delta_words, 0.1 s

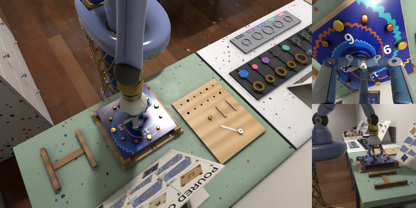R -67 663 332, 0 100 -1, 91 -1 -42, 12, tips 0 -15 131, 12 6 131, -12 7 131. Base. Camera 715, 1 86 50, 100 -1 0

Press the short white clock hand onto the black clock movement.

R down 7 tipaway 0 close 12t500507496i490494493m511493493 B500500500
